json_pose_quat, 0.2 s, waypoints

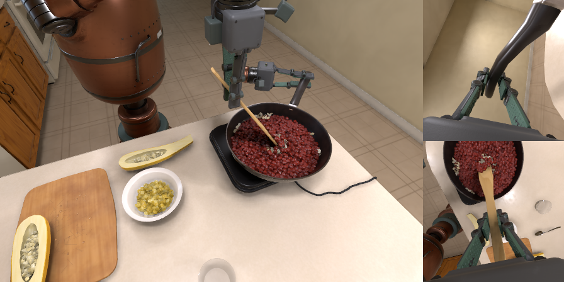R 638 -316 1242, 1 1 -100, 68 -74 0, 18. L 790 86 1071, 98 20 1, 1 2 -100, 25. Camera 760 -699 1548, -27 60 -75, 92 40 -1
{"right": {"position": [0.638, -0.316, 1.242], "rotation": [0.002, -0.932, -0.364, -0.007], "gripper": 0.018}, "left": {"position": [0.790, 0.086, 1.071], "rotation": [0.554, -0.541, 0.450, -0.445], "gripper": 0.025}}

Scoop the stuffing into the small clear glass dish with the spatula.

{"right": {"position": [0.614, -0.334, 1.181], "rotation": [0.044, -0.929, -0.351, -0.113], "gripper": 0.000}, "left": {"position": [0.790, 0.087, 1.070], "rotation": [0.550, -0.541, 0.455, -0.444], "gripper": 0.000}}
